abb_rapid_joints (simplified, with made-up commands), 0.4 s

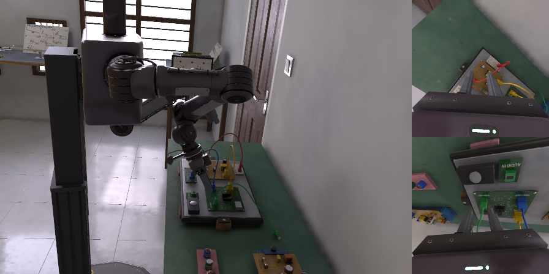R joints 95 17 -130 126 -84 -35 -140, 359 -184 122, 41 -32 -86, 29 93 -21, 33. L joints 0 -1 -9 130 -16 -102 46, 472 149 243, 47 -4 -88, 34 -91 23, 30. Torso joints 833. Base. Camera -9 -1171 768, 30 87 -40, 95 -29 9
T_ROB_R: MoveAbsJ [95.3,16.8,-130.4,126.5,-83.7,-34.8,-140.3], v10, fine, tool0;
T_ROB_R: g_MoveTo 32.6;
T_ROB_L: MoveAbsJ [-0.3,-1.5,-8.7,130.0,-15.6,-101.9,46.4], v10, fine, tool0;
T_ROB_L: g_MoveTo 29.5;
Set_torso [833.0];
Set_base [0.0,0.0,0.0];

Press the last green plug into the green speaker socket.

T_ROB_R: MoveAbsJ [108.4,19.2,-130.1,121.0,-74.6,-14.9,-147.1], v200, fine, tool0;
T_ROB_L: MoveAbsJ [-0.3,-1.5,-8.7,130.1,-15.6,-102.0,46.5], v10, fine, tool0;
Set_base [0.1,0.2,0.0];
